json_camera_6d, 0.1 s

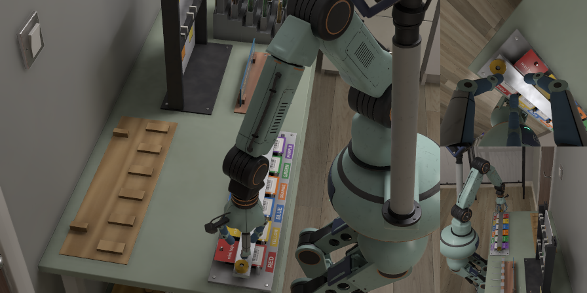R 53 225 1569, 0 73 68, -9 -68 73, 41, tips 0 -29 147, 25 14 146, -24 15 146. Base. Camera 2121, 0 -73 -68
{"arm": {"position": [0.053, 0.225, 1.569], "rotation": [-0.996, 0.058, -0.064, -0.087, -0.676, 0.732], "gripper": 0.041, "thumb": [0.000, -0.029, 0.147], "index": [0.025, 0.014, 0.146], "middle": [-0.024, 0.015, 0.146]}, "base": [0.000, 0.000, 0.000]}

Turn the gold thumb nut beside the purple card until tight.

{"arm": {"position": [0.058, 0.187, 1.607], "rotation": [-0.956, 0.200, -0.213, -0.292, -0.654, 0.698], "gripper": 0.041, "thumb": [0.000, -0.029, 0.147], "index": [0.025, 0.015, 0.147], "middle": [-0.024, 0.015, 0.147]}, "base": [0.000, 0.000, 0.000]}
